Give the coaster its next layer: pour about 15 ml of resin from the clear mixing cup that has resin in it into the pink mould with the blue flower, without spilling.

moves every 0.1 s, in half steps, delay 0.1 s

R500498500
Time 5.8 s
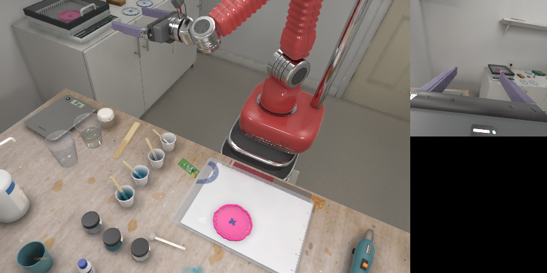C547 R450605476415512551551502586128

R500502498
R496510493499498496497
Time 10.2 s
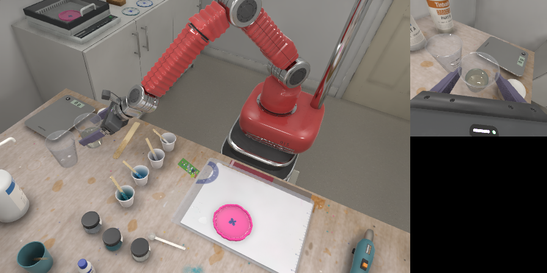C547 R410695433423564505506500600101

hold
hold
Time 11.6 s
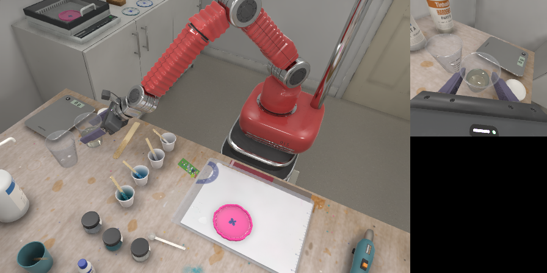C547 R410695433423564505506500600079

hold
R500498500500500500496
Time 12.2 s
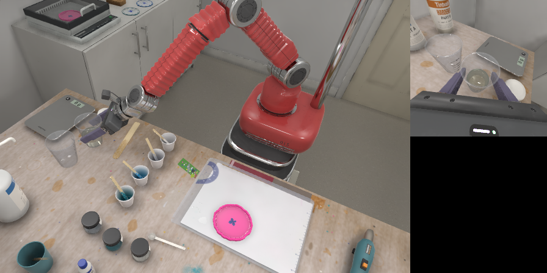C547 R410695433423564505506500600077

R500496500
R500490500
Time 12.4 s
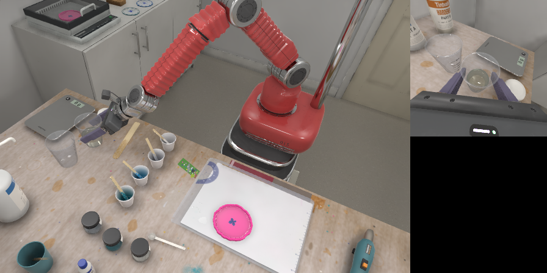C547 R410695433423564505506500600077

R500480500500500500506
R500464500
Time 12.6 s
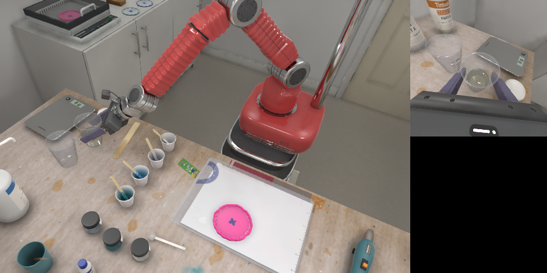C547 R410694433424564505506500600077

R500450502
R500430502
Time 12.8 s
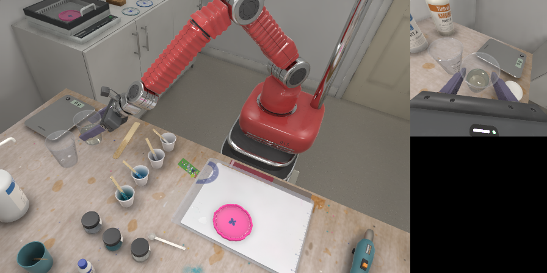C547 R410690433424564505506500600077

R502416500
R505404495
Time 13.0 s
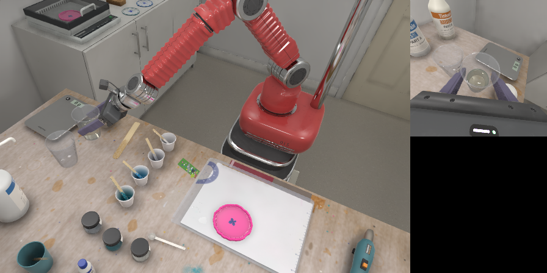C547 R410683433424564505506500600077

R512400487
R530412467502498498500
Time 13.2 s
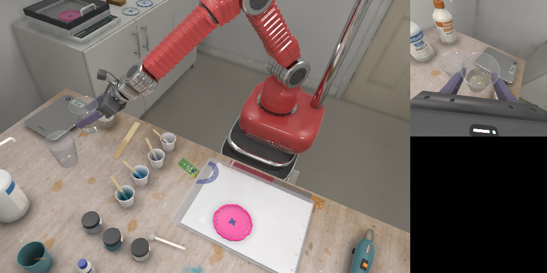C547 R411673432424564505506500600077

R550436447504494497500
R568466431505492497500
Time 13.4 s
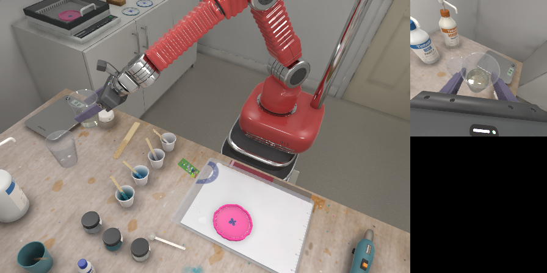C547 R415665428424565504505499600077

R575486427505492495500
R581500426505492495500
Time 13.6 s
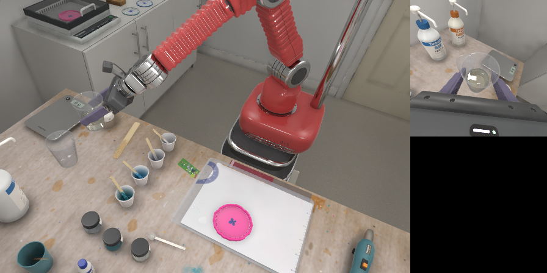C547 R422662421425566504502497600077

R584502430505492495500
R586504433505492495500
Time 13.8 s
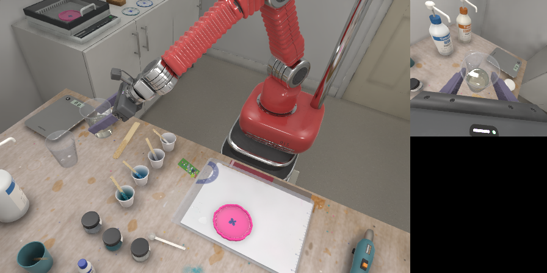C547 R431662413426567503499495600077

R587500435503492495500
R590502439505492495500
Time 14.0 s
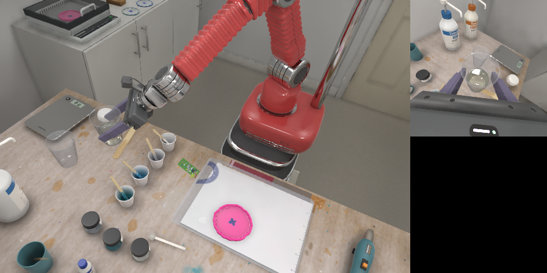C547 R440663406427568502496493600077

R590502441505492495500
R593504444505492495500
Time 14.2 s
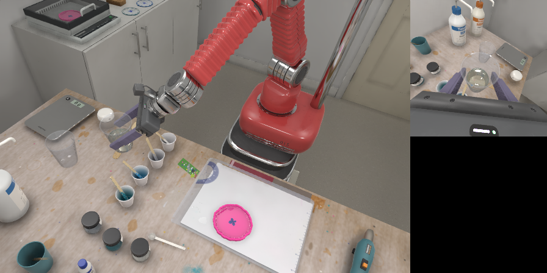C547 R449663399428569501493491599077

R595504448505492495500
R597502454507492494500
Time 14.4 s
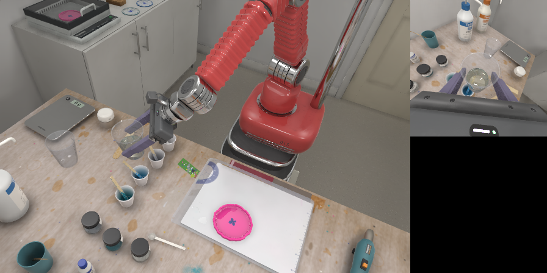C547 R459664394429571501490490599077

R597502456507492494500
R600504459507492494500
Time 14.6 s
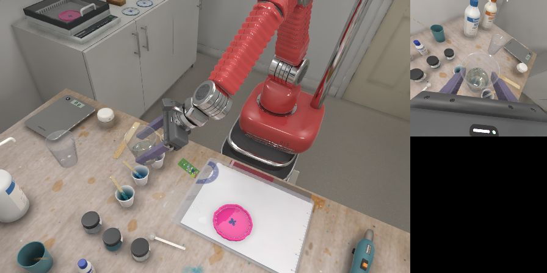C547 R469664389430572500487487598077

R603502463505490497500
R603502467505490497500
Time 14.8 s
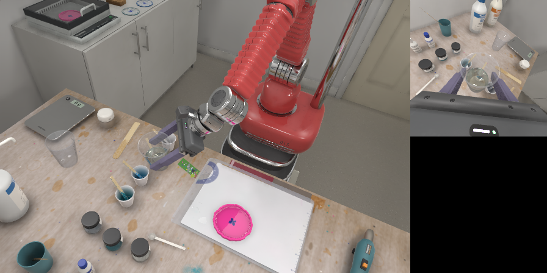C547 R480665384431573500484485598077

R604502470507492496500
R605504476509492494500
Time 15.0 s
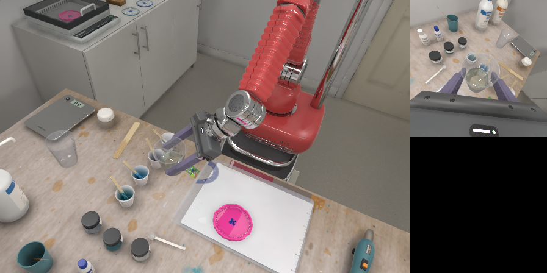C547 R490665381432573499481483597077

R606504478509490494500
R602510481511492494500
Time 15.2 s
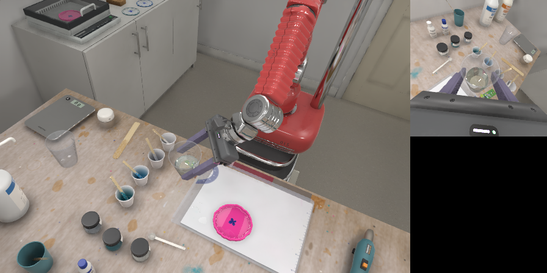C547 R502666378433574500477480595077

R599518484515492493500
R593526485521494492500
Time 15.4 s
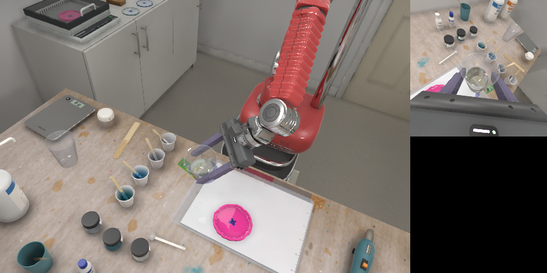C547 R512667376435576501474477594077

R587532486524496489500
R577538488528498488500
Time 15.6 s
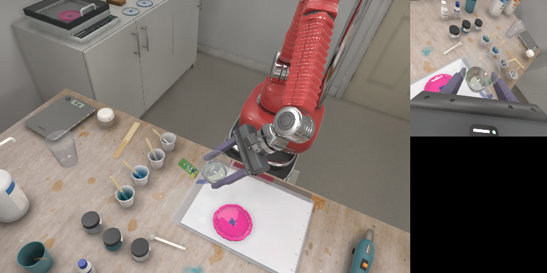C547 R522670375437577506471470591077

R569540490530498488500
R557540488528498488500
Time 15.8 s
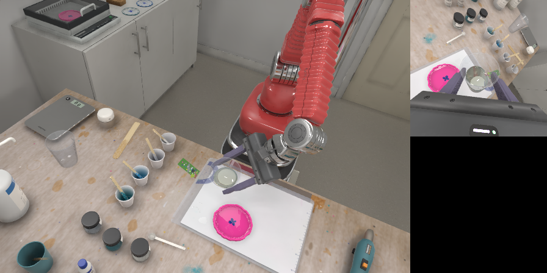C547 R530675374440579513469462587077

R545534491526498489500
R531526494521500492500
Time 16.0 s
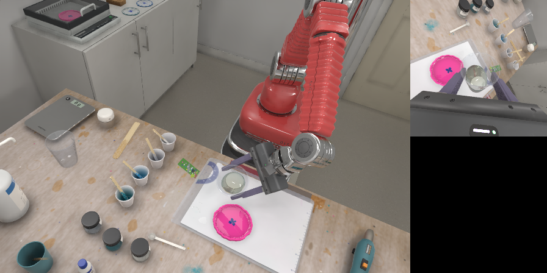C547 R536679372443580521467455583077

R524520495515500495500
R516512497509500496500
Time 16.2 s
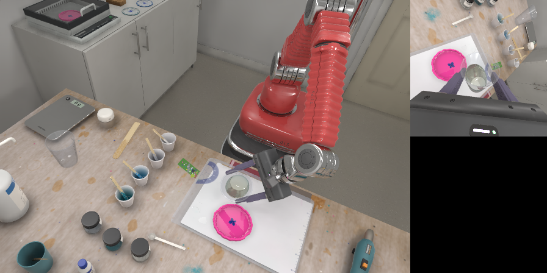C547 R539682372445579526465450579077

R510506498505500497500
hold
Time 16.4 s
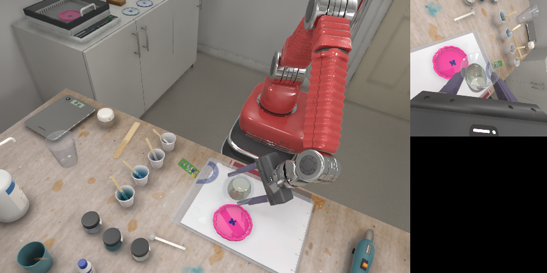C547 R540683371446579529465448578077

hold
R500496502
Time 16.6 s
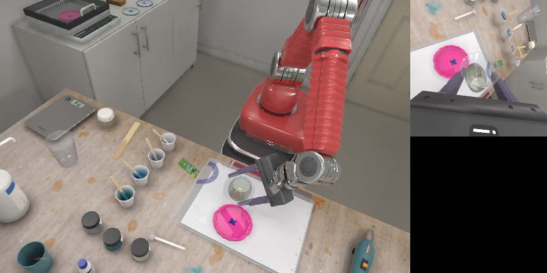C547 R540683371447579529464448577077

hold
R500498502502500500500
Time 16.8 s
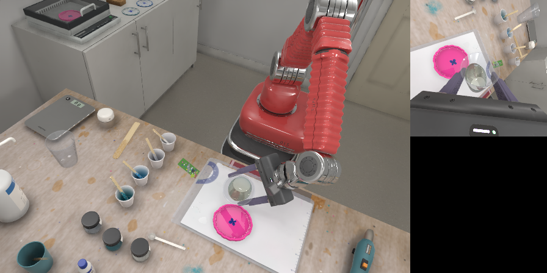C547 R540683371447579529464448577077

R502498502506500499500
R504502501512500498500
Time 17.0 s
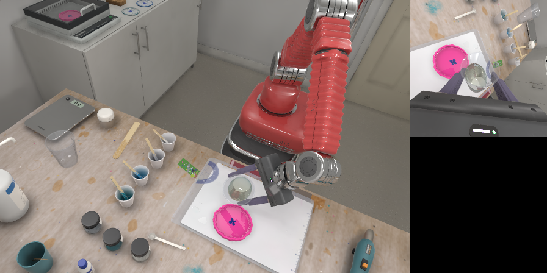C547 R540684372447579530464447577077

R506504501517500494500
R507508505523500491500
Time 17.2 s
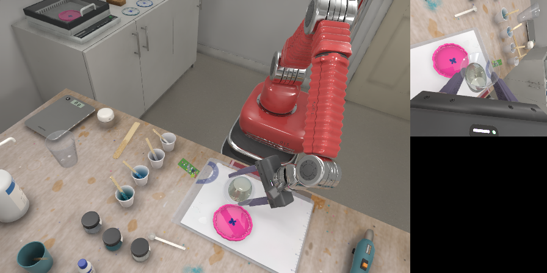C547 R541684372448578534463444574077

R507510505527500490500
R509512502527500490500
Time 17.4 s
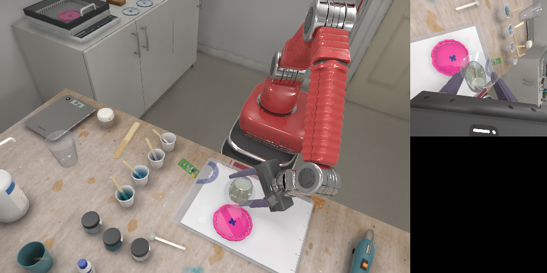C547 R542685372451577540461439569077

R508512500525500491500
R506510501521500492500
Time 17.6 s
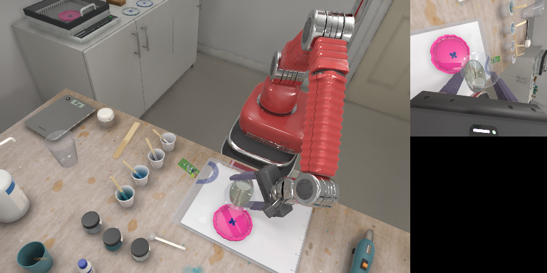C547 R543687372453574548459434563077

R504506501519500492500
R502504502515500495500
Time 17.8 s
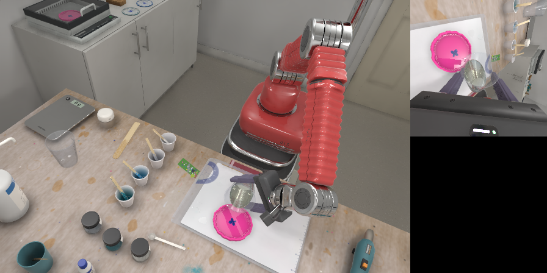C547 R543688372456572553457431558077

R502502502513500495500
R500498500509500496500
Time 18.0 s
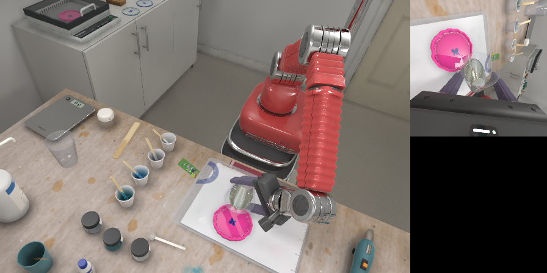C547 R543689372457570557456429554077

R500498500507500496500
R500496500
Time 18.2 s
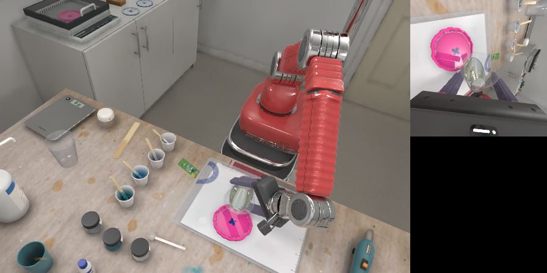C547 R543689372458569559454428552077

R500498500502500500500
R500496500
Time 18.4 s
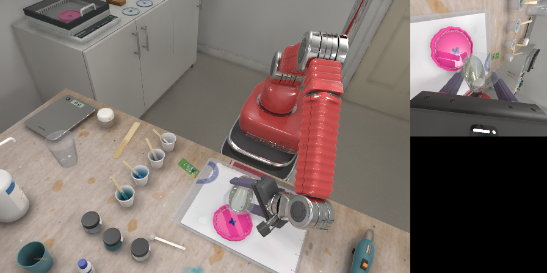C547 R543689372459568560454427551077

hold
hold
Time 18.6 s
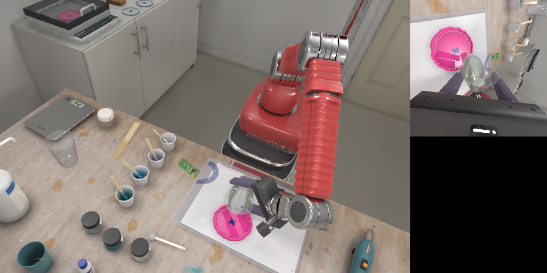C547 R543689372459568560454427551077

hold
hold
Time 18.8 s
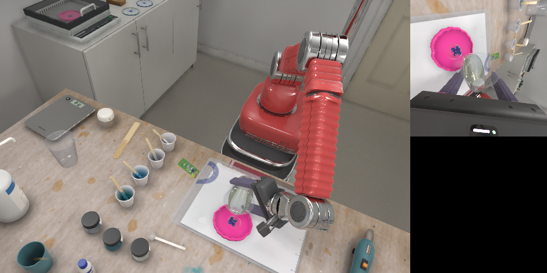C547 R543689372459568560454427551077

hold
hold
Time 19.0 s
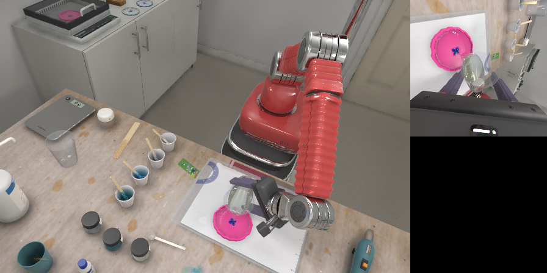C547 R543689372459568560454427551077

hold
hold
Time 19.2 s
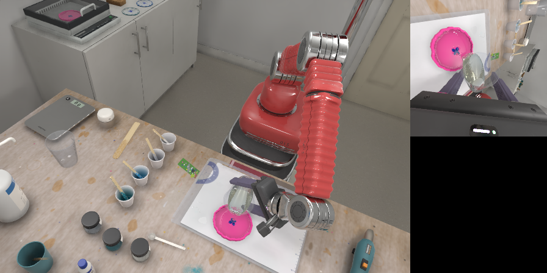C547 R543689372459568560454427551077

hold
hold
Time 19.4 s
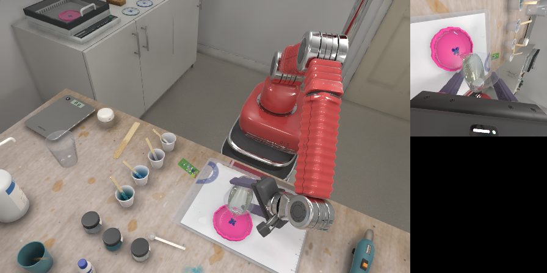C547 R543689372459568560454427551077

hold
hold
